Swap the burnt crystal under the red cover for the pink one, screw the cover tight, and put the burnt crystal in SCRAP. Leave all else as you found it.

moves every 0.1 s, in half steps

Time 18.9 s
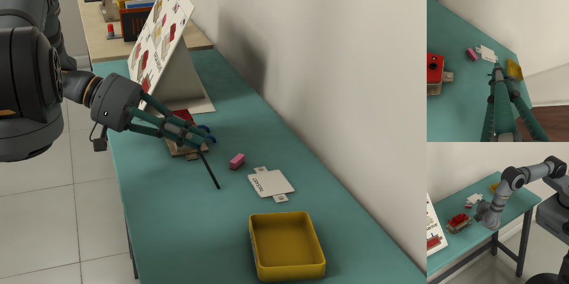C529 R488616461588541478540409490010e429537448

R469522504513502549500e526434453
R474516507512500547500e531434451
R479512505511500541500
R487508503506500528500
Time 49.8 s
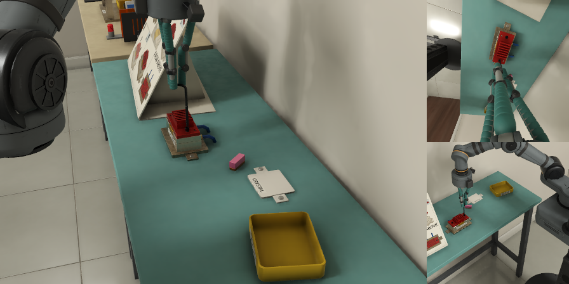C529 R478598492498600502536499593010e461509436

R512500517500608500500e504512509
R513500513500610500500e504510504
R516500508501610498500
R518500504501608498500
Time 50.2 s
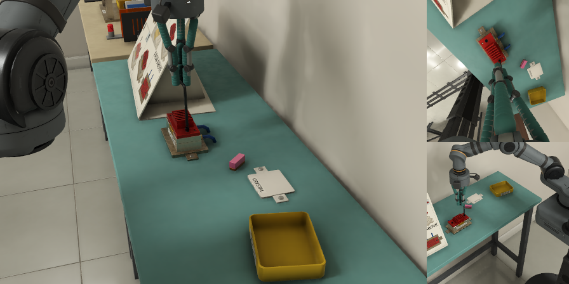C529 R481598494500600503593499536010e462511437

R519500503500608500500
R520500501500610500500
R521500495500610500500
R518500491501610498500e506508496
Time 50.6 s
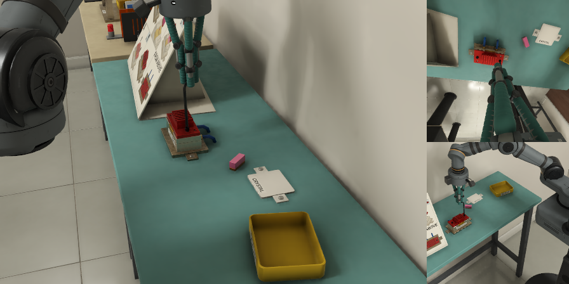C529 R485598494502600502590499456010e463512438

R513500487499610497500e504510493
R511500483500610500500
R509500482500608500500
R504500482500610500500
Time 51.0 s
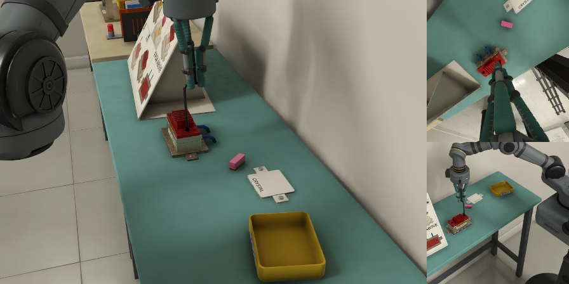C529 R488598490503600500528499404010e465513436

R500500482498610499500
R496500480498610499500
R491500482500610500500
R488500483500608500500
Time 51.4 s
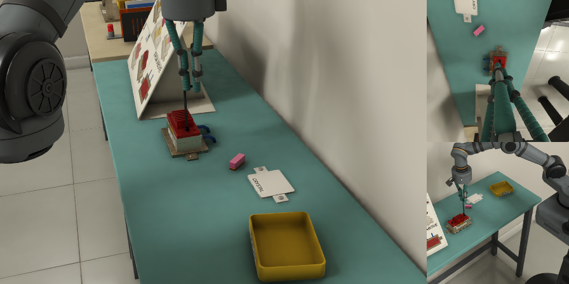C529 R487598486502600498447499415010e465512434

R487498485498610499500e497506487
R485498490498608499500
R483500494500600500500
R484502496500588500500
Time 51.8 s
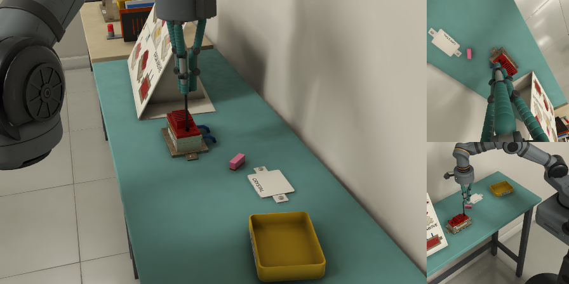C529 R483598484500600497403499477010e464513432

R487500498500570500500
R491500500500550500500
R495500502500526500500
hold
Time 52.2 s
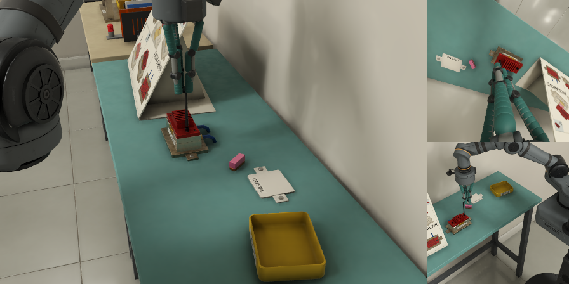C529 R482598484499600497400499508010e463513431

hold
R500500500500500500500
hold
R500506500
R500512500
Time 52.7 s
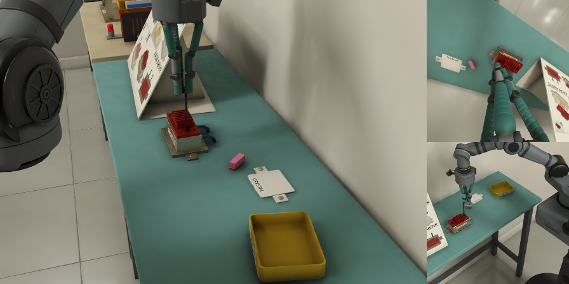C529 R482599484499600497400499508010e463513431

hold
R500502500500500500500
hold
hold
R504502500500478500500
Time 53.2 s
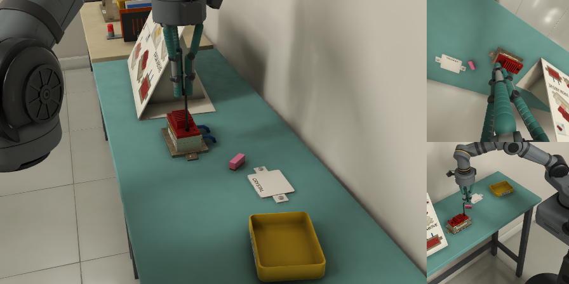C529 R482599484499600497400499506010e463514431

R509502500500450500500
R513502502500426500500
R516502504500410500500
R517502506502400501500
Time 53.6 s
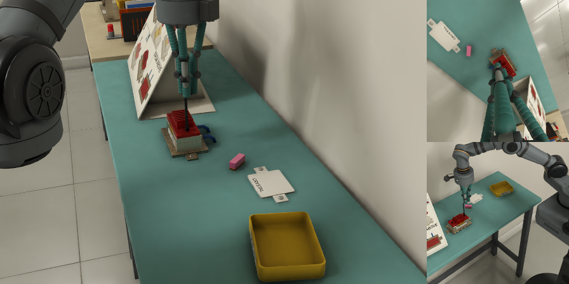C529 R485599484501600497414499449010e464513433

R517502511502392501500
R514502516500390500500
R511500519500388500500e501506512
R506502519502388501500e503510508
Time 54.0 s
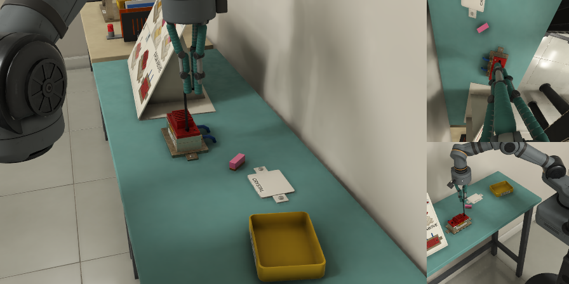C529 R487599488503600498481498402010e465513435

R504502520502390501500
R499502520502390501500
R495500520500388500500
R491500518500390500500
